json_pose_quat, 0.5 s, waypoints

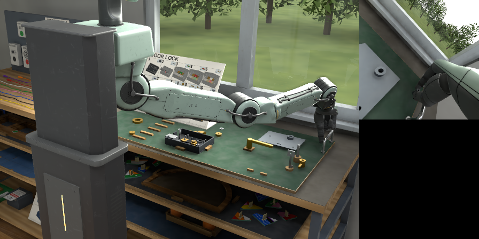R 816 -385 54, 1 -10 -99, 99 13 0, 0, tips 19 43 148, 22 68 151, 8 52 81, -13 49 73. Base. Camera -800 -758 735, 78 51 -37, 55 -83 1
{"arm": {"position": [0.816, -0.385, 0.054], "rotation": [0.039, 0.658, 0.751, -0.034], "gripper": 0.000, "thumb": [0.019, 0.043, 0.148], "index": [0.022, 0.068, 0.151], "middle": [0.008, 0.052, 0.081], "ring": [-0.013, 0.049, 0.073]}, "base": [0.000, 0.000, 0.000]}

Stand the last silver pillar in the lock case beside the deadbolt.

{"arm": {"position": [0.816, -0.385, 0.063], "thumb": [0.020, 0.056, 0.145], "index": [0.024, 0.054, 0.146], "middle": [0.008, 0.053, 0.077], "ring": [-0.013, 0.050, 0.069]}}
